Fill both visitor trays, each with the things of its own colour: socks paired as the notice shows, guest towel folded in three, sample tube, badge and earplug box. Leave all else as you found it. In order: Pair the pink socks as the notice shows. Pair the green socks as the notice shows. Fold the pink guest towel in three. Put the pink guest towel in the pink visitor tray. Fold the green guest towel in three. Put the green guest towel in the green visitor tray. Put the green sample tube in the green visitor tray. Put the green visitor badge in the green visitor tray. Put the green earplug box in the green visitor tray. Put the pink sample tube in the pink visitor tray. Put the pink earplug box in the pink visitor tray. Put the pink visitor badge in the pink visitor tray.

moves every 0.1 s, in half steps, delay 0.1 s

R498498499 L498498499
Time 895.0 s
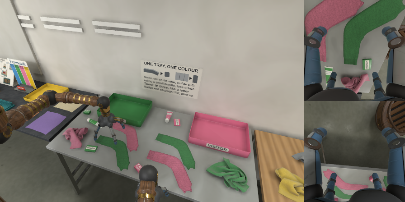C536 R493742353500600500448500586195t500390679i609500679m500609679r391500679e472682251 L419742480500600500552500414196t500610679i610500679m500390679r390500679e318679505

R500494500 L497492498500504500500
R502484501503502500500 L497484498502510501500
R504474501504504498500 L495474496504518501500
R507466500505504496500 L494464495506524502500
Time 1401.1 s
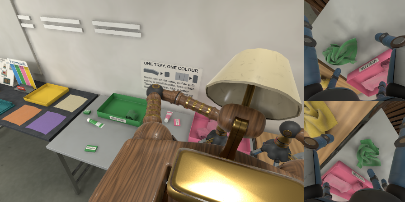C536 R659722396500600500407500536144t500413679i646500658m500577679r354500658e721651314 L593727421500600500404500528148t500587679i643500660m500420679r354500658e502648471

R496498499t500508500m500488500 L500512500500494500500t500492500m500512500
R497500500t500508500m500488500 L500512500500494500500t500492500m500512500
R496500502t500509500m500488500 L500512500500494500500t500492500m500512500
Rt500508500m500488500 L501512498500494500500t500492500m500512500
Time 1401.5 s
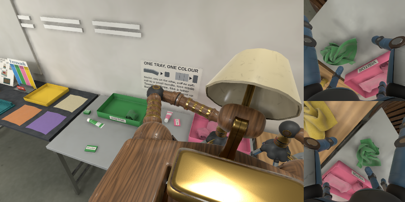C536 R659722397500600500407500535120t500424679i646500658m500563679r354500658e721651314 L593730421500600500402500522124t500577679i643500660m500434679r354500658e502650471

R497498500t500511500m500488500 L501512498500492500500t500490500m500512500
R497498500t500512500m500488500 L500512500501492498500t500488500m500512500
Rt500512500m500488500 L500510500501494498500t500488500m500513500
R497500500t500513500m500488500 L498510499500494500500t500488500m500513500e506502499
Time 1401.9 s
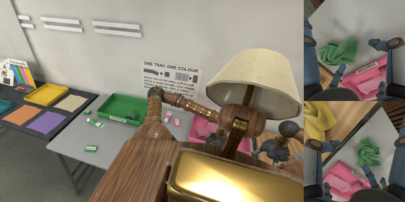C536 R659722397500600500407500536094t500436679i646500658m500550679r354500658e721651315 L594733421500600500401500517098t500565679i643500660m500448679r354500658e503652471

R496500502t500513500m500488500 L500512497500494500500t500488500m500513500
Rt500513500m500489500 L501512498500494500500t500487500m500513500
R497498500t500513500m500494500 L500512500500494500500t500487500m500506500
R497498500t500513500m500496500 L500512500500492500500t500487500m500506500
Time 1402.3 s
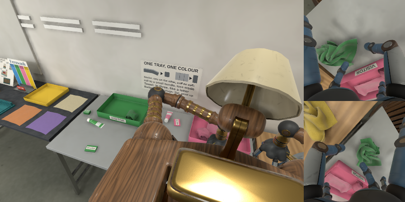C536 R658722398500600500407500536064t500452679i646500658m500536679r354500658e721651315 L595736421500600500401500512068t500550679i643500660m500463679r354500658e504653471

R497500500 L501512498501492498500t500487500
R496500502t500504498i499500501m500492497r501500501 L501512498501494498500t500498499m500505498
Rt500503500i500500499m500499500r499500500 L498512499500494500500t500495497i501500499m500510495r503500503
Rt500503499i499500500m500496499r500501500 L500512500498494499500t500496500i503500497m500500499r500500499
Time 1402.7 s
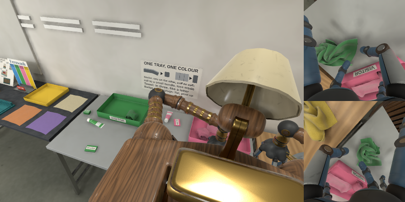C536 R658722398500600500407500536047t500464679i646500658m500531679r354500658e721652316 L595739421500600500400500506048t500536679i643500660m500468679r354500658e505655471

R497500500t500509497i498500502m500491496r504500503 L500510500498494499500t500493499i502500498m500505498r502500501
R496500502t500501500i503500497m500502500r501500500 L500510500500492500500t500490497i499500501m500510496r504500503
Rt500500501i503500497m500504501r496500496 L501512498500492500500t500487494i494500504m500518492r506500505
R497498500i505500496r492500493 L501512498500494500500t500502502i505500496m500493503r497500497
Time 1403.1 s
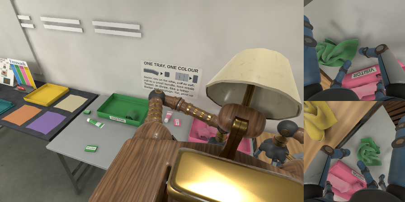C536 R658723399500600500407500536034t500471677i642500662m500524676r360500663e721652317 L596741422500600499400500501035t500530677i642500661m500475676r361500663e505658470

R497498500 L501512498501494498500i506500495
R496498502r495500496 L498512499501494498500r493500494
Ri504500496r499500499 L498512499500494500500
R496500499 L500512500500494500500e506504499
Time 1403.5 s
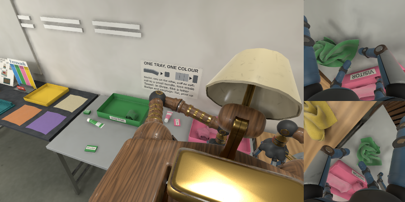C536 R658723399500600500407500536043t500468679i644500660m500531678r353500657e721652317 L597745421500600500400500496041t500531679i645500658m500470678r363500665e505660470

R497500500i503500497 L501512498500494500500
R497500500i504500496 L501514498500494500500r496500497
R496500502i503500497 L500516500500494500500
Ri504500496 L500516500r495500496
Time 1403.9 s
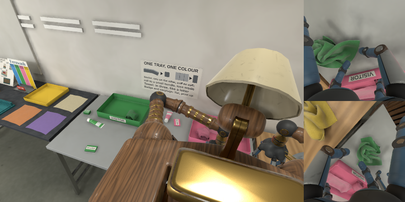C536 R658723400500600500407500536043t500468679i643500660m500531678r354500657e721652318 L597748421500600499400500491044t500532679i646500658m500468679r361500664e506661470

R497498500 L500516500501496498500r495500496
R497498500 L500516500501494498500r495500496
L501516498
R497500500 L500518497500496500500
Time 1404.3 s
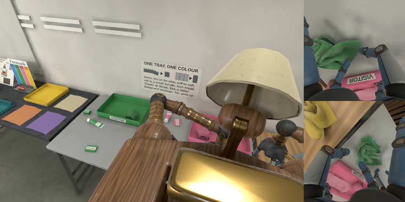C536 R658723400500600500407500535043t500468679i643500661m500531678r354500657e721652318 L598752422500600500401500487044t500532679i646500658m500468679r357500660e507664470

R496500502 L498518499500496500500
L500516500500496500500r499500499
R497498500501500498500 L500516500e503506500
R497498500 L498516499
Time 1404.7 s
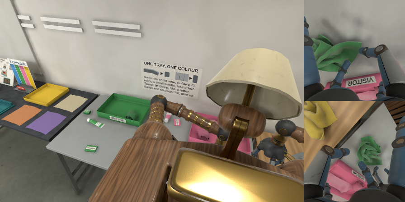C536 R657723401500600500407500536043t500468679i643500661m500531678r354500657e721652319 L598756422500600500401500484044t500532679i646500658m500468679r354500658e507667469

R497500500 L498516499
R497500500 L498516499
L498512499
R497498500 L498510499
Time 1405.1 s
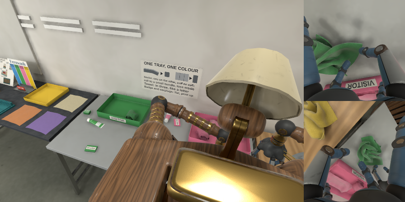C536 R657724401500600500407500536043t500468679i643500661m500531678r354500657e721652319 L599760422500600500401500484044t500532679i646500658m500468679r354500657e508669469

L498508499
R496498499 L498504499
hold
hold
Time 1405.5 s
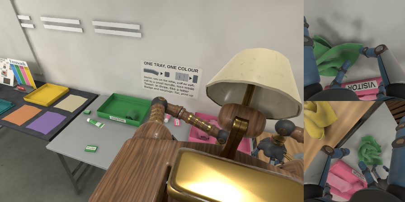C536 R657724401500600500407500536043t500468679i643500661m500531678r354500657e721652320 L599762422500600500401500484044t500532679i646500658m500468679r354500657e508670469

hold
L497502498
L497506498
L498512499
L498516499
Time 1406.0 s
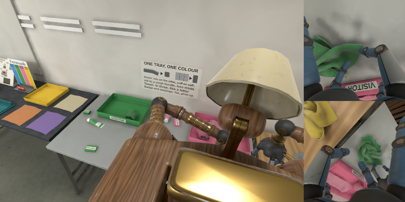C536 R657724401500600500407500536043t500468679i643500661m500531678r354500657e721652320 L599763422500600500401500484044t500532679i646500658m500468679r354500657e508671469

L498518499
L498516499501498498500
L497516498
L497516498e501508498
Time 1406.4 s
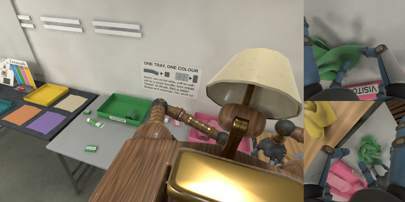C536 R657724401500600500407500536043t500468679i643500661m500531678r354500657e721652320 L599767422500600500401500484044t500532679i646500658m500468679r354500657e508673468

L497512498e503502500
L497506498
L498502499
hold
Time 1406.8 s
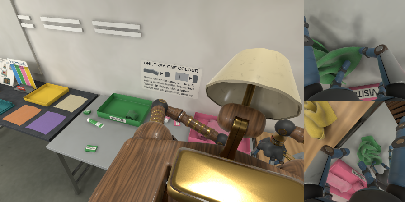C536 R657724401500600500407500536043t500468679i643500661m500531678r354500657e721652320 L599769422500600500401500483044t500532679i646500658m500468679r354500657e509674468

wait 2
L498500499
L498502499
L496504499
L496504499
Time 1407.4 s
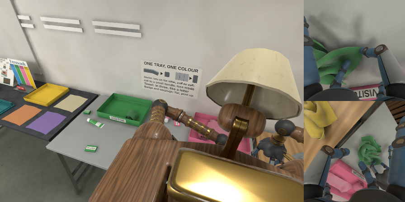C536 R657724401500600500407500536043t500468679i643500661m500531678r354500657e721652320 L599770422500600500401500483044t500532679i646500658m500468679r354500657e509675468

L498504499
hold
L498502499
hold
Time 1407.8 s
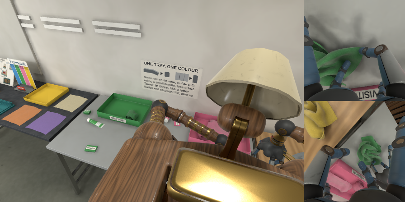C536 R657724401500600500407500536043t500468679i643500661m500531678r354500657e721652320 L599771422500600500401500483044t500531679i646500658m500468679r354500657e509675468

L498502499
hold
Lt500501500
L497502500
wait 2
L498502499t500498500m500502500
Lt500496500m500505500
hold
Lt500496500m500505500
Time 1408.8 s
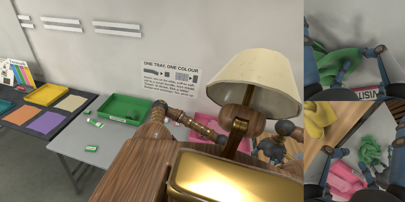C536 R657724401500600500407500536043t500468679i643500661m500531678r354500657e721652320 L599771422500600500401500483038t500529678i646500658m500471679r354500657e509675468

Lt500497501m500505500
Lt500497501
Lt500497501m500505500
Lt500496500m500505500
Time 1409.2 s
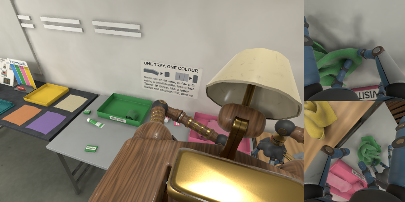C536 R657724401500600500407500536043t500468679i643500661m500531678r354500657e721652320 L599771421500600500401500483029t500524679i646500658m500476679r354500657e509675468

Lt500495500m500505500
Lt500496500m500505500
Lt500496500m500505500
Lt500496500m500505500
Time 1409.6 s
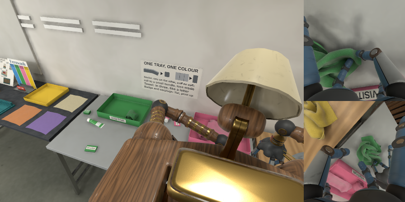C536 R657724401500600500407500536043t500468679i643500661m500531678r354500657e721652320 L599771422500600500401500483018t500518678i646500658m500481679r354500657e509675468

Lt500496501m500505500
Lt500496501m500505500
Lt500496501m500505500
Lt500495500m500506500
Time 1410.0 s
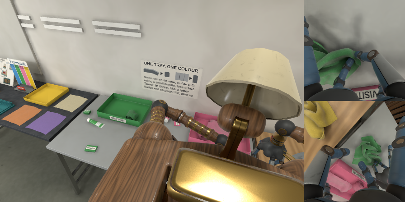C536 R657724401500600500407500536043t500468679i643500661m500531678r354500657e721652320 L599771421500600500401500483008t500514679i646500658m500486679r354500657e509675468

Lt500494499m500507499
L497502500t500498499m500503498
Lt500491495i498500501m501512493r503500502
Lt500485491i495500505m501521487r507500506
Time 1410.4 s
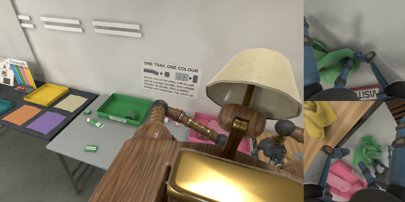C536 R657724401500600500407500536043t500468679i643500661m500531678r354500657e721652320 L599771422500600500401500483005t500512680i646500658m499488680r354500658e509675468

Lt500482489i493500506m501526483r508500506
Li492500506r508500506
L497500498i492500506m500525484r508500506
Lt500483490i492500506r508500505
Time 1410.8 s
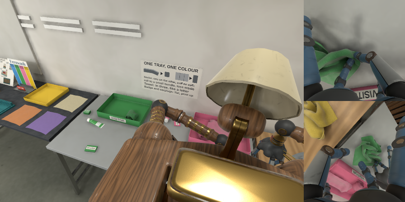C536 R657724401500600500407500536043t500468679i643500661m500531678r354500657e721652320 L599771422500600500401500483002t500510679i638500664m500489679r363500664e509675468

L497502500i492500505r508500505
Li492500505r508500505
Li492500505r508500505
Li492500505r508500505
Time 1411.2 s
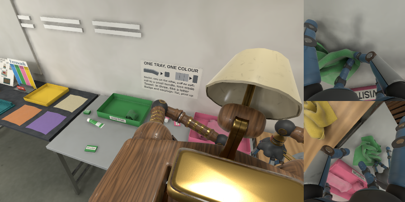C536 R657724401500600500407500536043t500468679i643500661m500531678r354500657e721652320 L599771422500600500401500483002t500510679i628500670m499489679r372500670e509675468

Li491500505r509500504
Lr509500504
hold
Li496500501
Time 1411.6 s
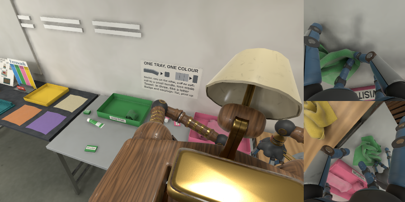C536 R657724401500600500407500536043t500468679i643500661m500531678r354500657e721652320 L599771422500600500401500483002t500510679i620500676m499489679r383500676e508675468

hold
Li497500501
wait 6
R493500500 L493492500500502500500
R487500501 L487482501
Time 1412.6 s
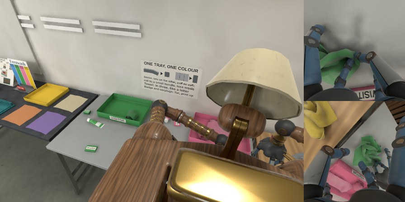C536 R657724401500600500407500536043t500468679i643500661m500531678r354500657e721652320 L599771422500600500401500484002t500510679i615500677m499489679r384500677e508675468

R480500503 L482470502500504500500
R476502502 L477460501500506500500
R473502503 L469458505500508500500
R472502504 L463462507500510500500
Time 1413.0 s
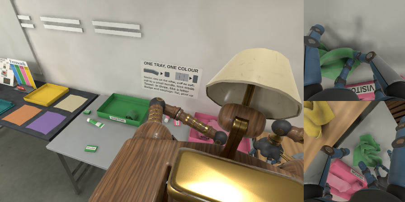C536 R653724402500600500407500536043t500468679i643500661m500531678r354500657e721653323 L594764422501600500401500487002t500510679i615500677m499489679r384500677e505672469

R470502503e498500526 L454474509500512500500e460472504
R472504502e497500525 L449484513502512501500e453476503
R472504504e496504526 L445490515500512500500e448478500
R472502504e496506526 L445494515499512502500e444484499
